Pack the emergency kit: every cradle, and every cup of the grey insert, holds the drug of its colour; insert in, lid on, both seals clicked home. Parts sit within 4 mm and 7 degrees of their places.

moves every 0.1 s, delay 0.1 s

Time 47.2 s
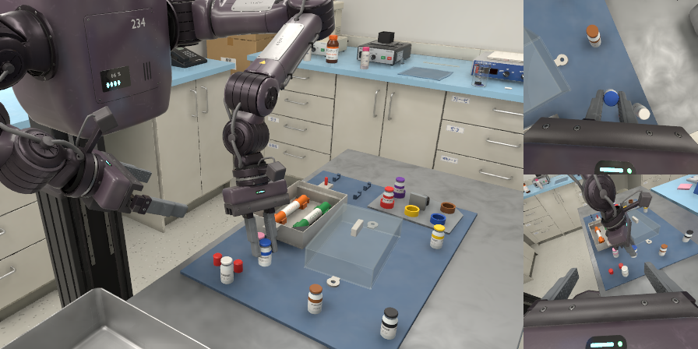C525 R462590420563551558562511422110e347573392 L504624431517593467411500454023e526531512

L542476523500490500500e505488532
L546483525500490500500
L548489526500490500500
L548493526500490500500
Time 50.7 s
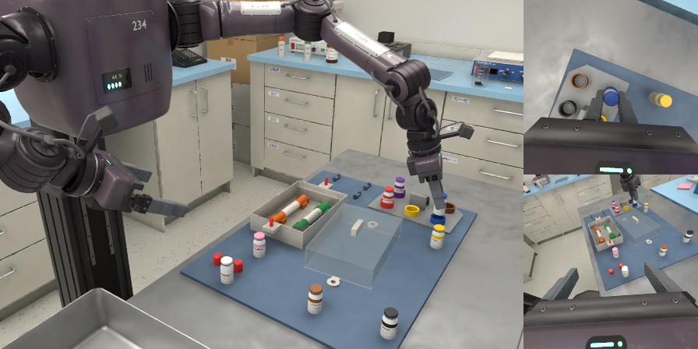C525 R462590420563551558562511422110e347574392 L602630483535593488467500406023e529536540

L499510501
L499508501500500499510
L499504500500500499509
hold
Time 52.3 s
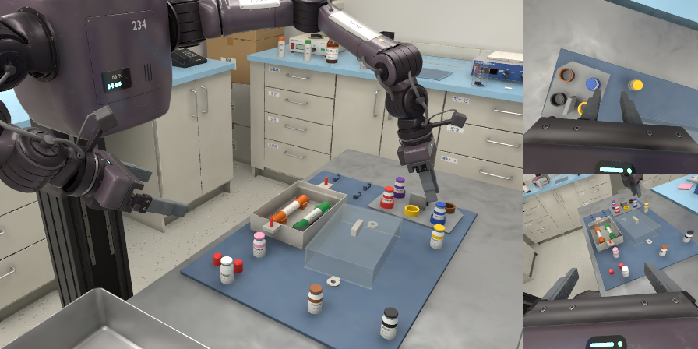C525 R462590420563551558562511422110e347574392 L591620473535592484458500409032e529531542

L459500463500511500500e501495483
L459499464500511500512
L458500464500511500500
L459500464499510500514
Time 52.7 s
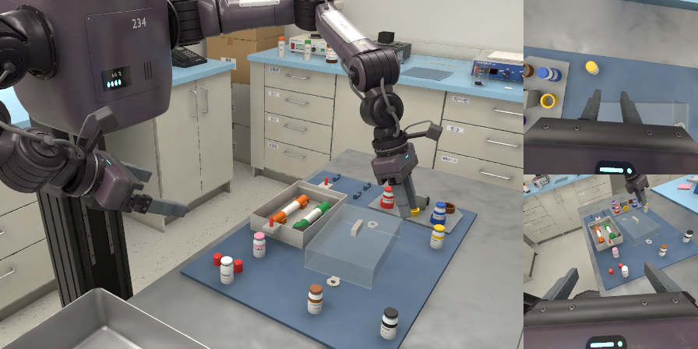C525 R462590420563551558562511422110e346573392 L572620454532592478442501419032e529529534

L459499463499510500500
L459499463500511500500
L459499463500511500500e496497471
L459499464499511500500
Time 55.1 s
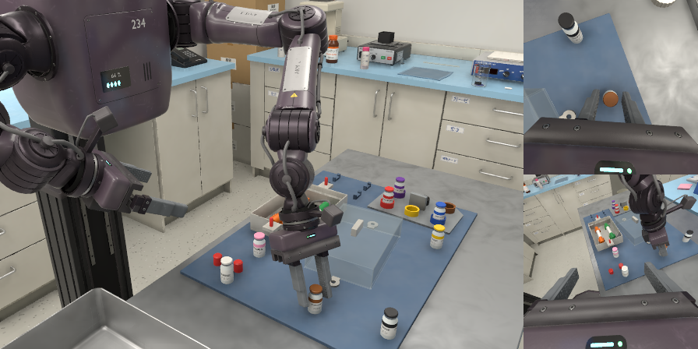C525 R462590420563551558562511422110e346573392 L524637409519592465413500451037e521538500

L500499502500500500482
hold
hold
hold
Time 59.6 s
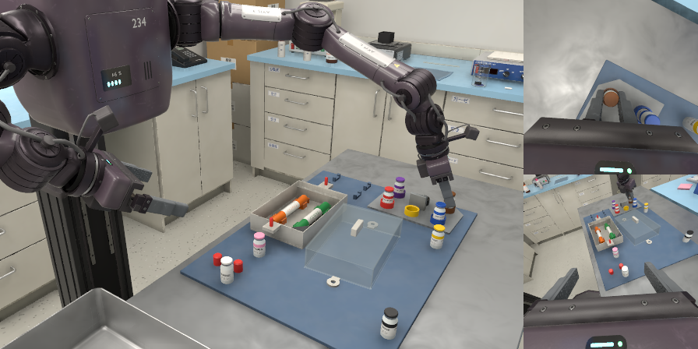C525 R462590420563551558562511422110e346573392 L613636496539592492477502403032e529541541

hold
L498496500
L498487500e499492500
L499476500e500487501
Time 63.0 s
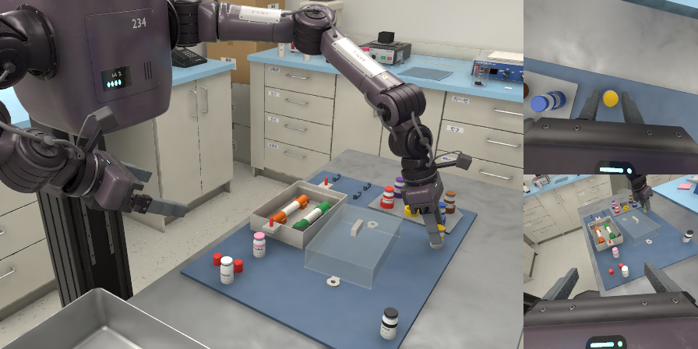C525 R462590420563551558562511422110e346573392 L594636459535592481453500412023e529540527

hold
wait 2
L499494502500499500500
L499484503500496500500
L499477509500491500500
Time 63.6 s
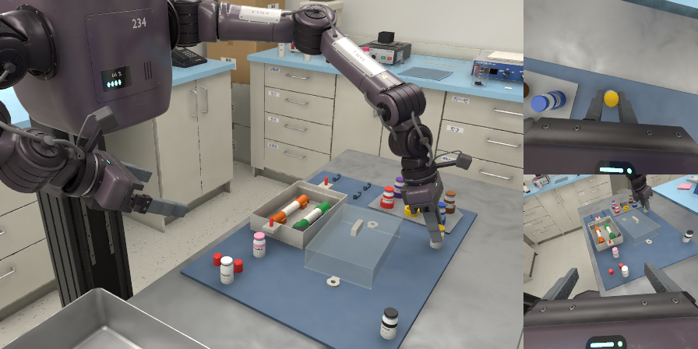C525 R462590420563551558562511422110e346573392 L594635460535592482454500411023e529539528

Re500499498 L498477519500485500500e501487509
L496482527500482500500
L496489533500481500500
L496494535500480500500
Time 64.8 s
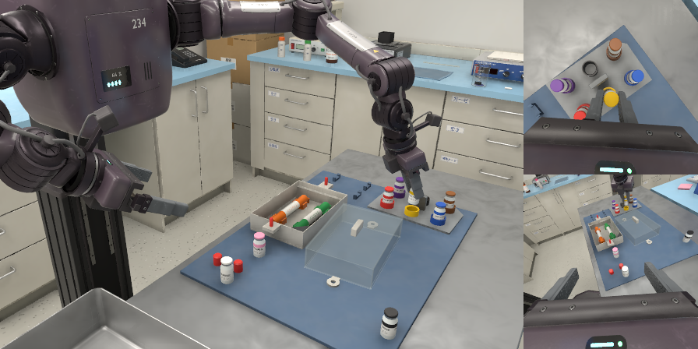C525 R462590420563551558562511422110e346573392 L590628492538592509522500403023e529536545

L499499500500500500500
hold
L499501500
L500506500499500500500
L500509500
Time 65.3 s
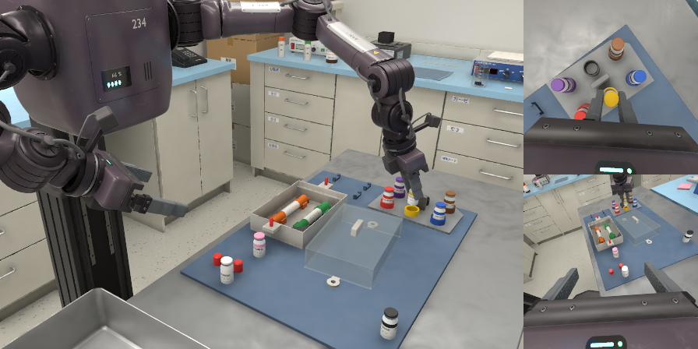C525 R462590420563551558562511422110e346573392 L590629492538592509523500403023e529536545

L499511501499500499500
L499511501
L499509501
L499506500500500500510
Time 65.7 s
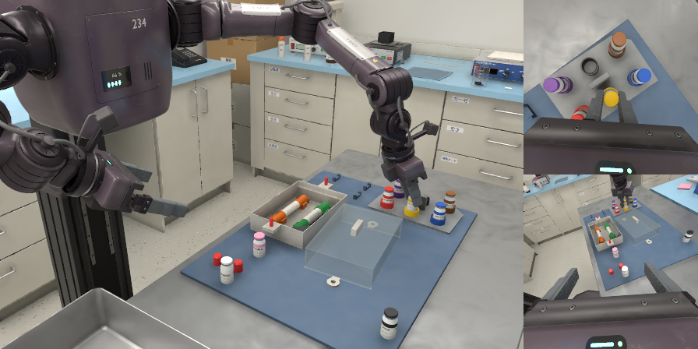C525 R462590420563551558562511422110e346573392 L590634492539592508523499403023e529539545

L499503500500500500509
hold
L499499501
hold
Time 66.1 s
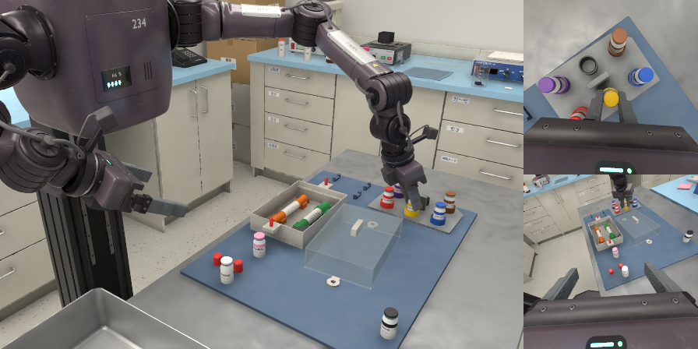C525 R462590420563551558562511422110e346573392 L590635492539592508523499403030e529539544

hold
L499492501
L499479501e501489501
L496471493500503500500
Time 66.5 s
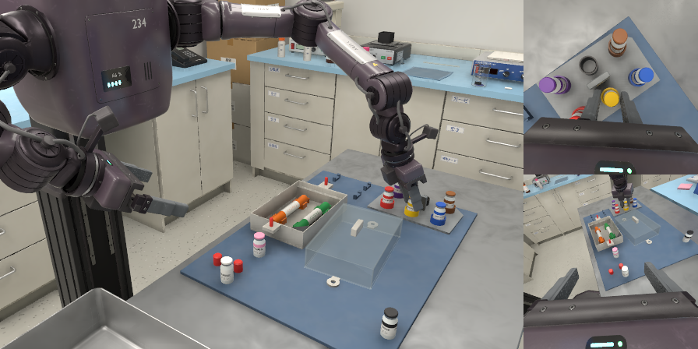C525 R462590420563551558562511422110e346573392 L590634492539592508523499403032e529539545

L491471479500508500500
L485479465501513500503
L482489453501517500500
L480497447500518500506
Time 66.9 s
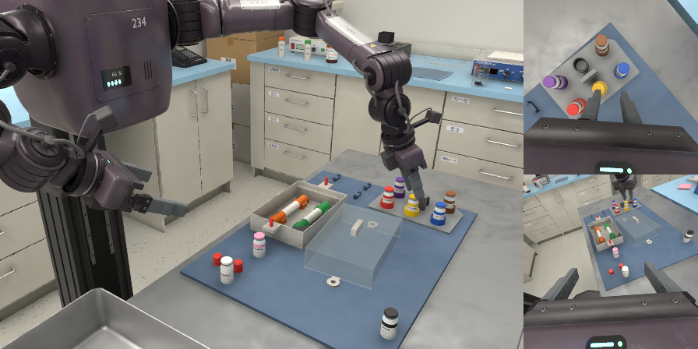C525 R462590420563551558562511422110e346573392 L587623484539592504511499401032e529533543

L479500446500519500500e501499469
L478500446500519500510e499497467
L478499447500519499500
L478499447500519499504
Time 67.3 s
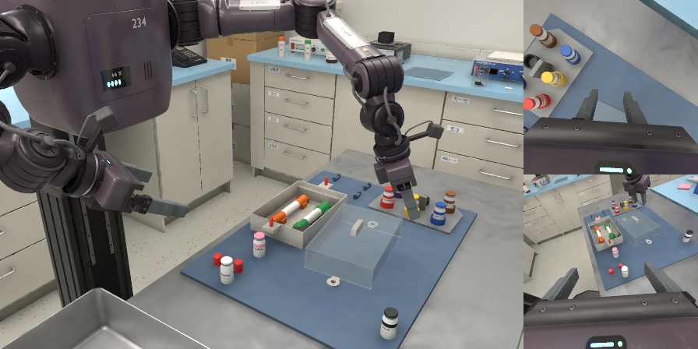C525 R462590420563551558562511422110e346573392 L578622459539592493483500401042e529532531

L478499447499519500500
L478499447499519500500
L478499448500518500500
L478499447500519500500
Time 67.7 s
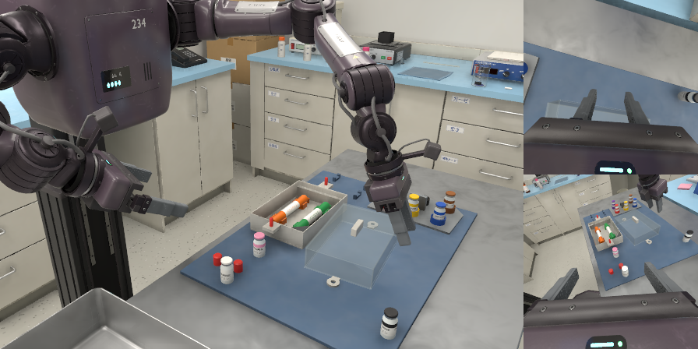C525 R462590420563551558562511422110e346573392 L568622433535592481452500412046e526533512

L478499447500519500500
L478499448499519500500
L477499449499519499500
L481501455499516499500
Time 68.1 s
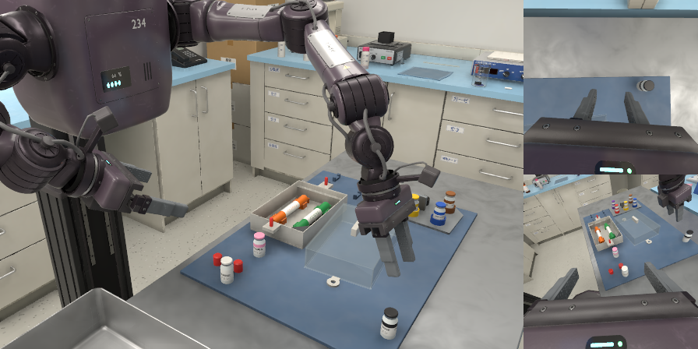C525 R462590420563551558562511422110e346573392 L558622409528592472429500430046e519536495

L485506466499512500500
L490507480499508500500
L496503493
hold
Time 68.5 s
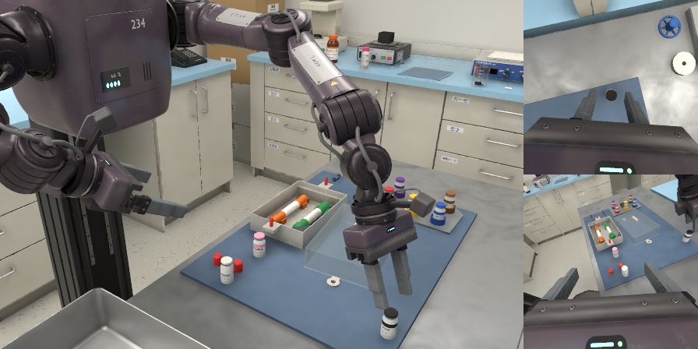C525 R462590419563551558562511422110e346573392 L553625395524591467419500442046e513539486

hold
L500498503500500500500
hold
L499499502
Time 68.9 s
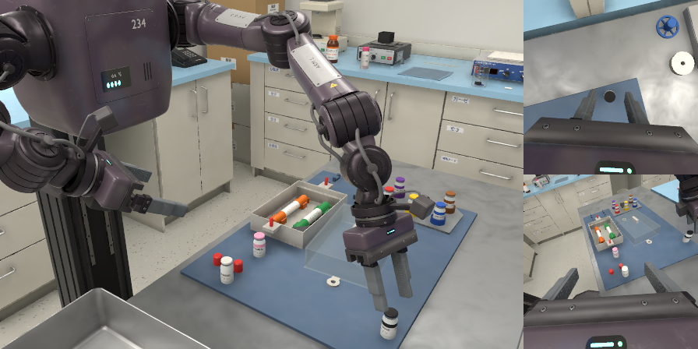C525 R462590420563551558562511422110e346573392 L553625395523591467418500442046e512539486

hold
hold
L500499504
hold
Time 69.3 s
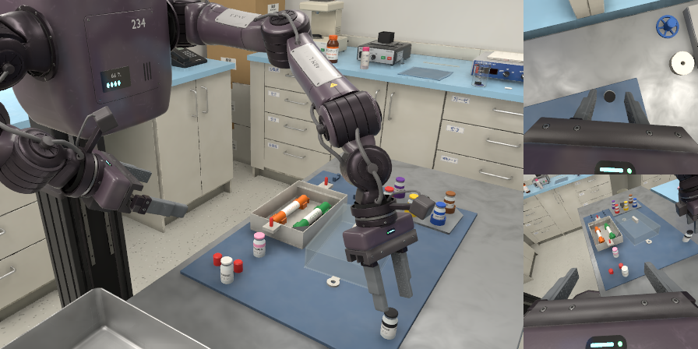C525 R462590420563551558562511422110e346573392 L553625395523591467418500442046e512539486

hold
hold
L499510502
L498520501500500500491
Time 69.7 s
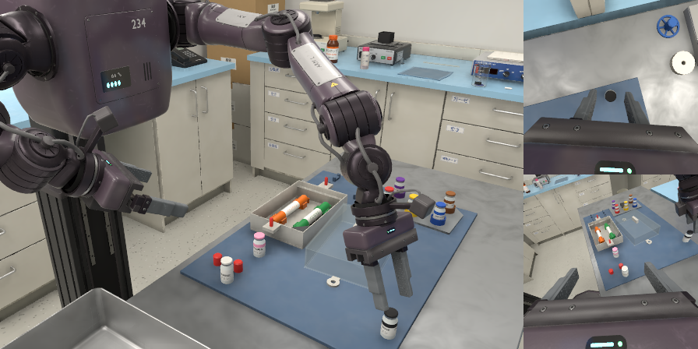C525 R462590420563551558562511422110e346573392 L553625395523591467418500442046e513540486

L498522501
L499519501
L500514503
L499509503
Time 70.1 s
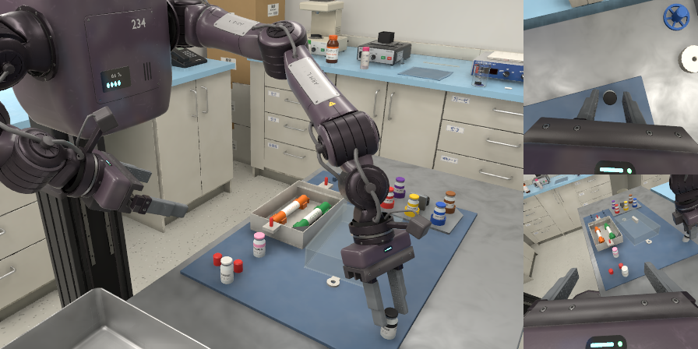C525 R462590420563551558562511422110e346573392 L553634395523592467418500442037e511544484

L499504502
hold
hold
L499499502500500500482
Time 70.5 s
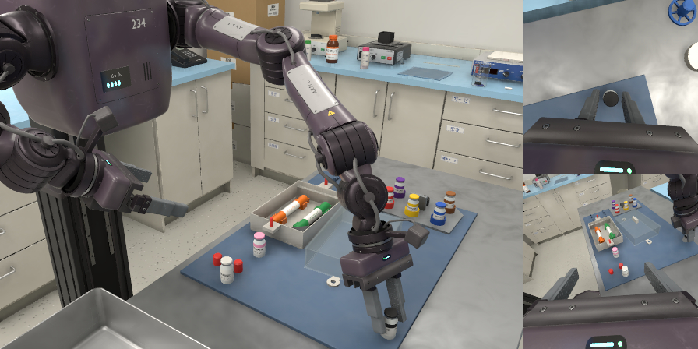C525 R462590420563551558562511422110e346573392 L553637395523591467418500442037e510546484

hold
hold
hold
hold
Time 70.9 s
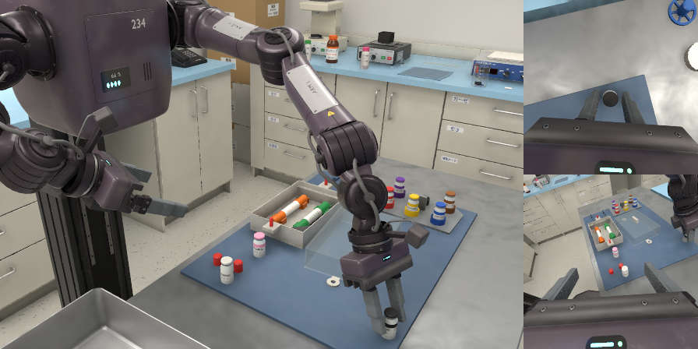C525 R462590420563551558562511422110e346573392 L553637395523592467418500442024e510546484

hold
L500496503500499500500
L500486504500497500500
L502474506500494500500
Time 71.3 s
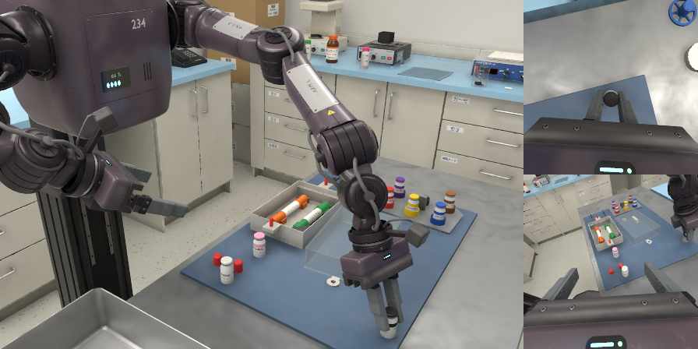C525 R462590420563551558562511422110e346573392 L553634396524592468420500441023e511545484

L507466519500489500500e513476515
L513464533500484500500
L519471544500481500500
L522482549500480500500
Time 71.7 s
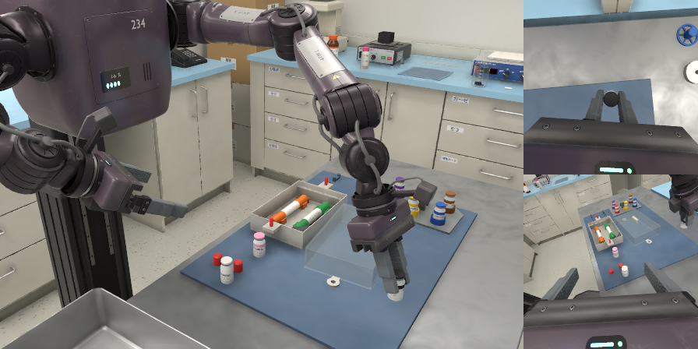C525 R462590420563551558562511422110e346573392 L557622405530591472432500427023e517536491

L523489551500480500500
L522494552500481500500
L522497552500481500500
L522498553500481500500
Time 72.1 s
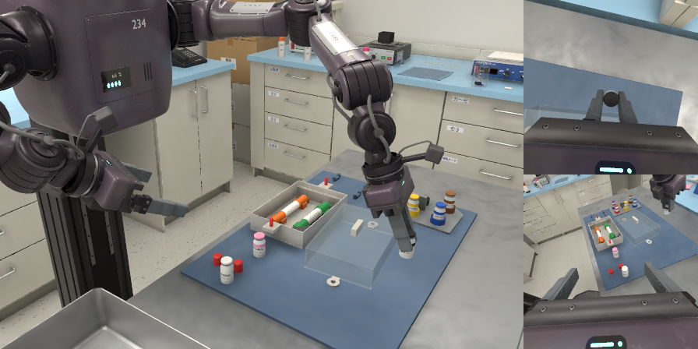C525 R462590420563551558562511422110e346573392 L567618427537591482456500410023e524532507

L522499553500481500500e507496527
L522499553500481501500e506497524
L522499552500481501500
L522500552500481500500
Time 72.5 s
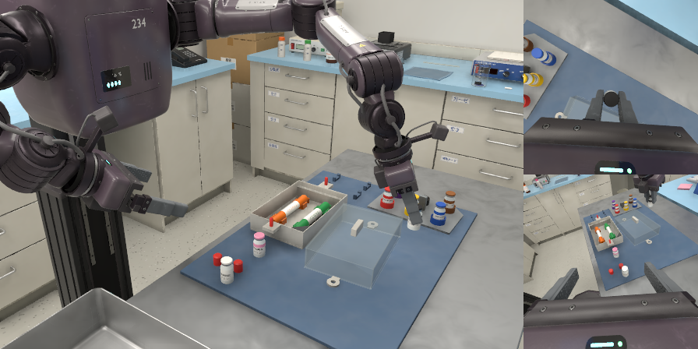C525 R462590420563551558562511422110e346573392 L578617452540592495488499401023e529531524

L521501553501481500500
L521500553501481500500
L521499552500481500500
L521499552500481500500
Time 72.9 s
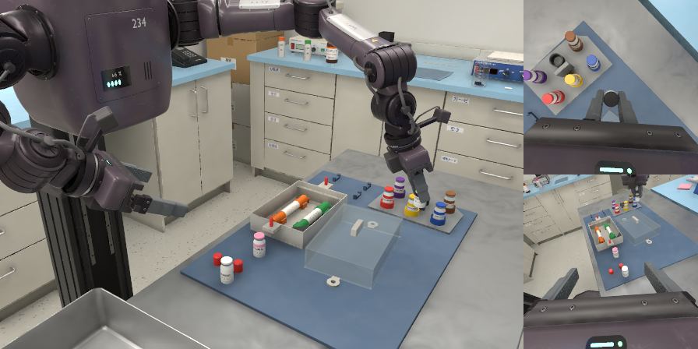C525 R462590420563551558562511422110e346573392 L588617475540592507517500401023e529532534

L520499552500481500500
L520500552500481500500
L520504551500480500500e499502508
L518510547500481499500
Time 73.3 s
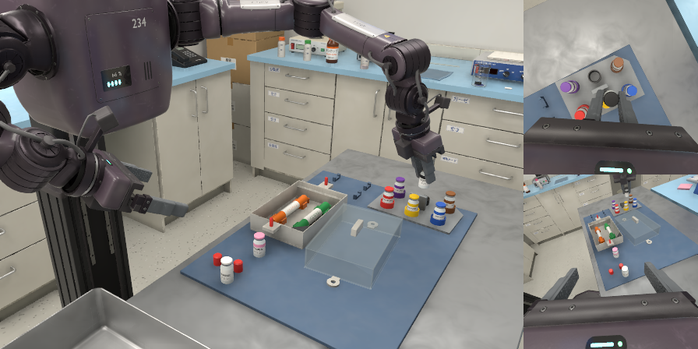C525 R462590420563551558562511422110e346573392 L597619498535592518545500411023e529533541

L512520530501488499500
L504528513501494500500
L500520503500497500500
hold
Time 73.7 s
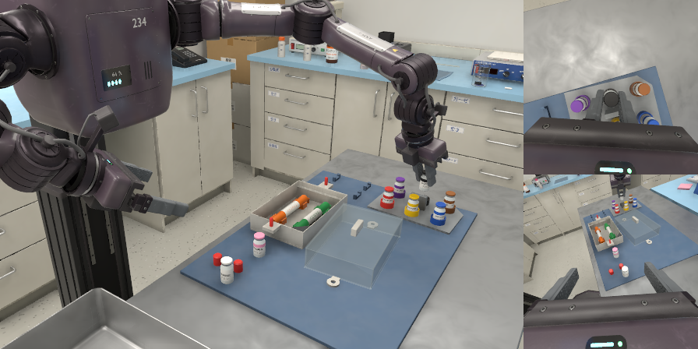C525 R462590420563551558562511422110e346573392 L601628506533592523557500418023e529538540

hold
L498498500
hold
hold
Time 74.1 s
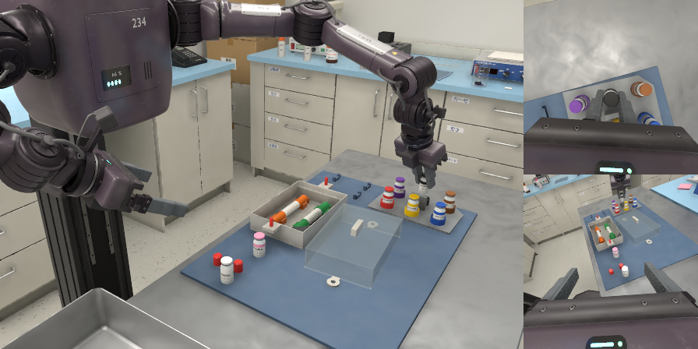C525 R462590420563551558562511422110e346573392 L600628506533592523557500418023e529538540

L499499499
L498499498
hold
hold
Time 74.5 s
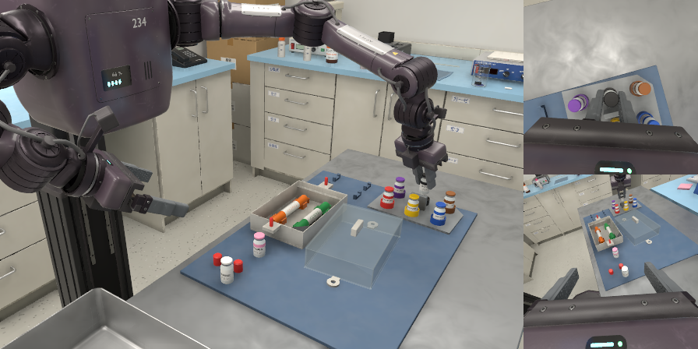C525 R462590420563551558562511422110e346573392 L600628506533592523557500418023e529538540

hold
L500504502
L500509502
L499512501
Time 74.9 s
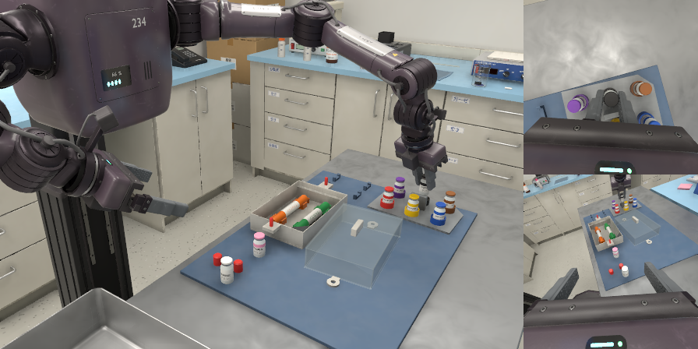C525 R462590420563551558562511422110e346573392 L600630506533592523557500418023e529539539

L499511501
L499510501
L499508501500500500510
L498504501500500500509
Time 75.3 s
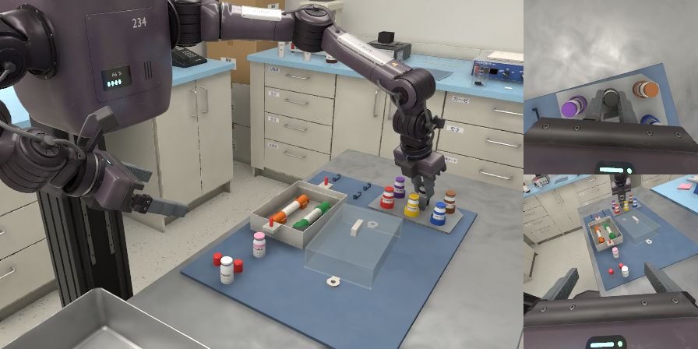C525 R462590420563551558562511422110e346573392 L601635506533592523557500418023e529542538

hold
L499499500
L499498500
L498492500499498500500
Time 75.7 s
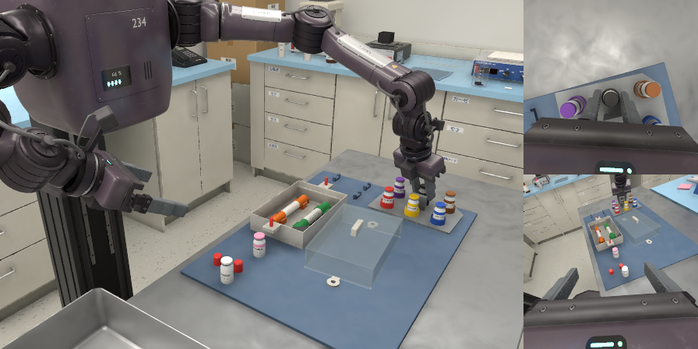C525 R462590420563551558562511422110e346573392 L600635506533592523557500418032e529542538

L498483501499495501521
L497476500499491502500
L495474497498487502526
L491478490498485502500
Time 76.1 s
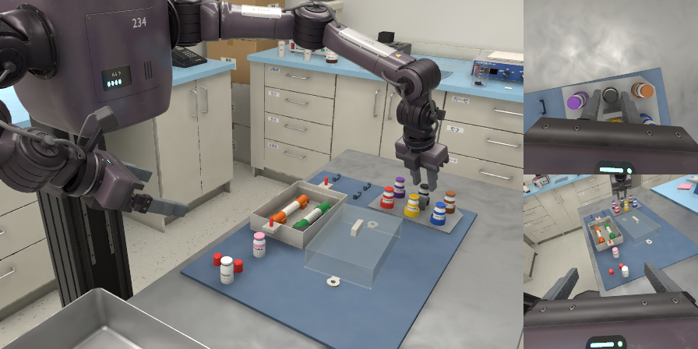C525 R462590420563551558562511422110e346573392 L599626505528593525567500426047e530539537

L487485485498485503500
L488496486498489502500
L492505491499493501500
L495506496
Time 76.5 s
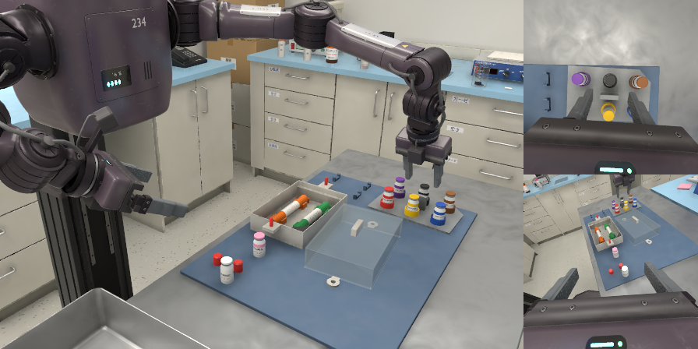C525 R462590420563551558562511422110e346573392 L596624500521594526578500437058e530538531

hold
hold
hold
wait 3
L498499502
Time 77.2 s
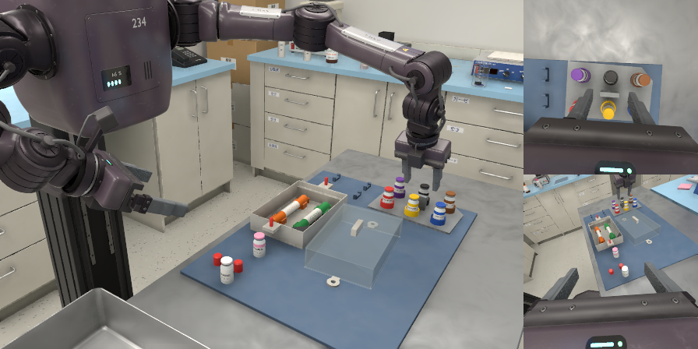C525 R462590420563551558562511422110e346573392 L595625499521594527579500439058e529539529

hold
hold
hold
L499509501500499500500
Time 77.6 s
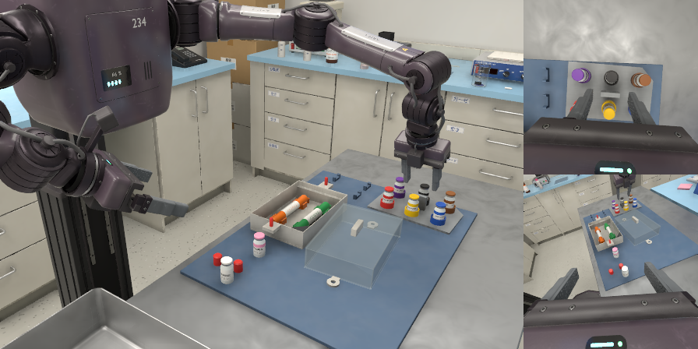C525 R462590420563551558562511422110e346573392 L595625499521594527579500438058e529539529

L499518501500499500494
L499521501
L499518500
L499514501
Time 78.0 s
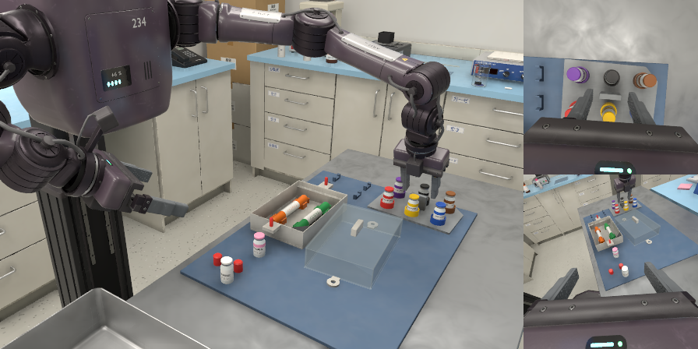C525 R462590420563551558562511422110e346573392 L595631499520594527579500439056e529543527

L499509501
L498504501
hold
hold
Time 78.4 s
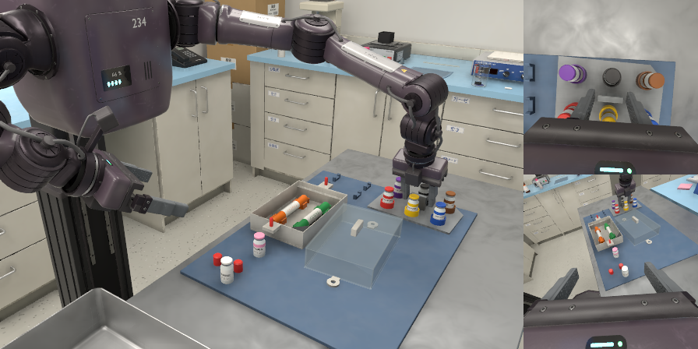C525 R462590420563551558562511422110e346573392 L595636499520594527579500439052e529545526

L499499501500500500481
hold
hold
hold
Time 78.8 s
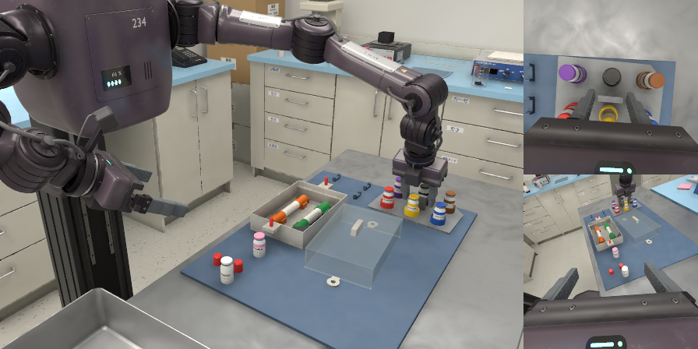C525 R462590420563551558562511422110e346573392 L595636499520594527579501439040e529545526

hold
hold
L499497501
L499489501499503500500
L498478501499506500500
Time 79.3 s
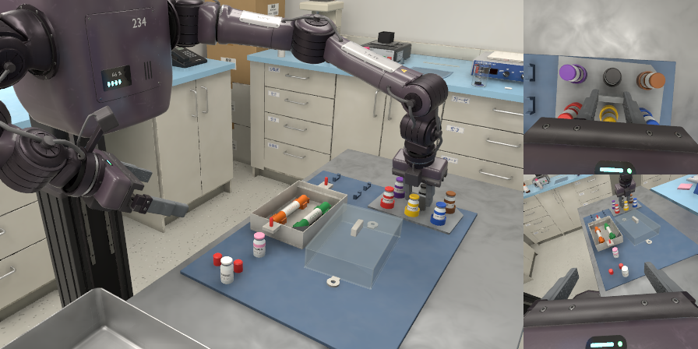C525 R462590420563551558562511422110e346573392 L595635499520594527579500439039e529545526

L493469500500511499500e503480520
L487466498500515499500e502478524
L481468497500518500500e499477527
L475473496500519500500e498477525
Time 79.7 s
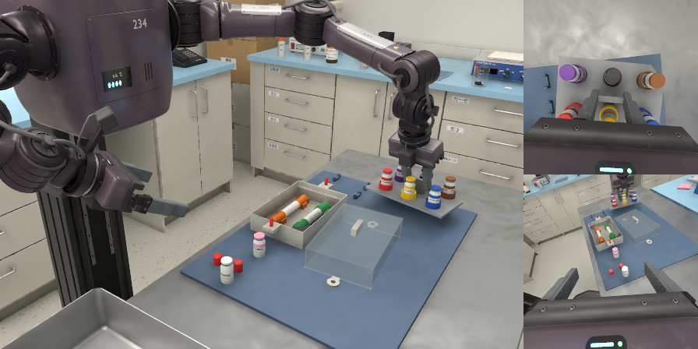C525 R462590420563551558562511422110e346573392 L591621498526594521563499422039e529535540

L470480496500518500500e496477523
L467485495500518500500e495483522
L466489494500518501500e495491520
L465492495501519501500e495495518
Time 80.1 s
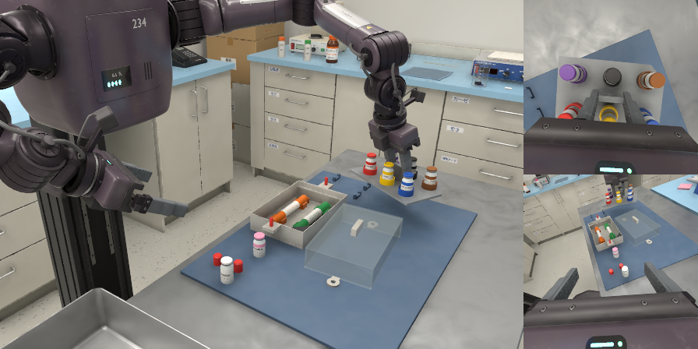C525 R462590420563551558562511422110e346573392 L577615496531594513539499408039e527527551

L464494495501519500500e495497517
L464495494500518500500e495499517
L464497494499518500500e495500515
L464498495500518500500
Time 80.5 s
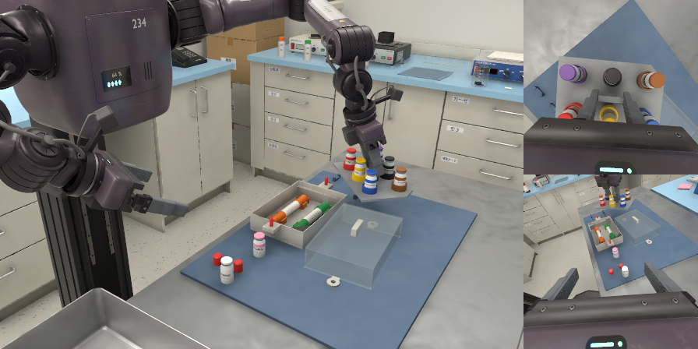C525 R462590420563551558562511422110e346573392 L562613493534594504511500401039e524526559

L464499495500518500500
L464498494500518500500
L464499494500519500500
L464499494500519500500
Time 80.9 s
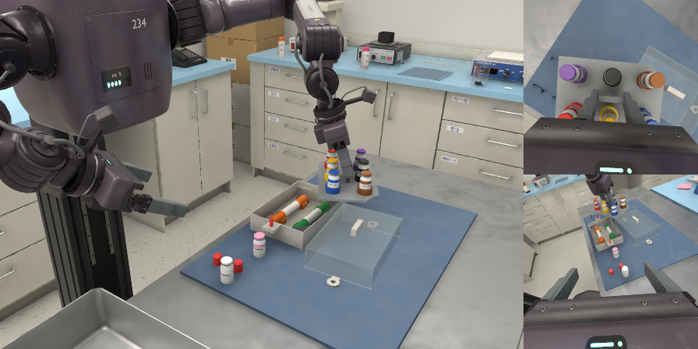C525 R462590420563551558562511422110e346573392 L546613490534594494483500401039e522527565

L463500495500518501500
L463501495500518501500
L464504494500518500500
L467509495500518500500
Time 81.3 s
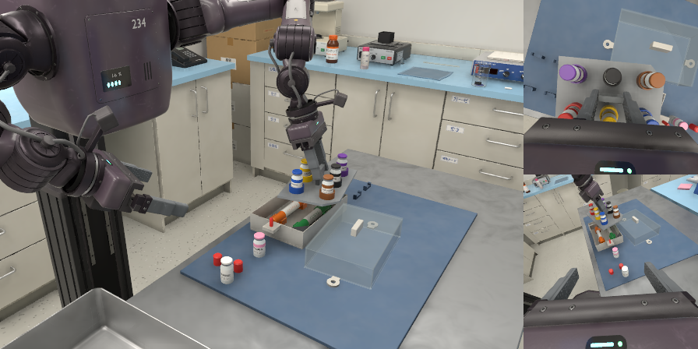C525 R462590420563551558562511422110e346573392 L532614488531594486459500409039e521528567

L477517497500514500500
L488520499500509500500
L495513500500505500500
hold
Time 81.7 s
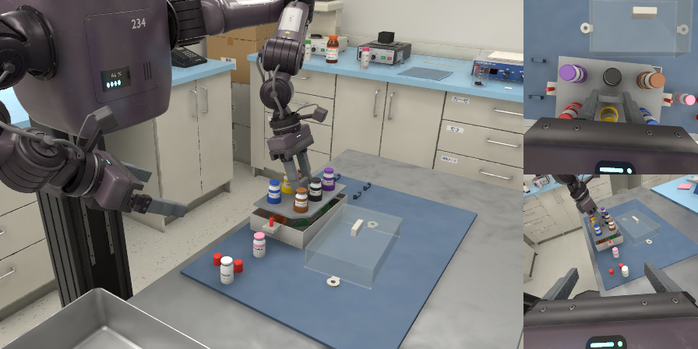C525 R462590420563551558562511422110e346573392 L524622486528594481442500418039e521532568

L499499501
hold
hold
L499503501
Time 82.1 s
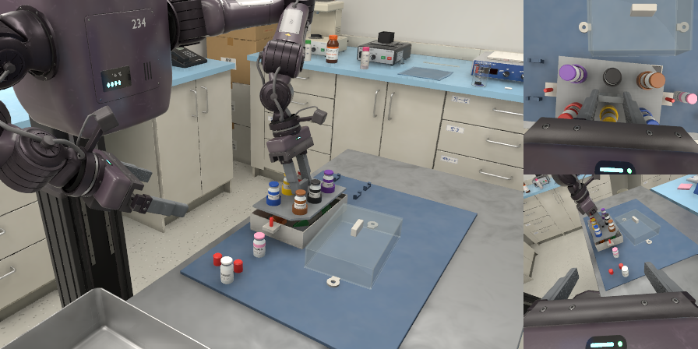C525 R462590420563551558562511422110e346573392 L524622487528594481442500418039e521532568

L499507501
L499508501
L499506500
L499505500
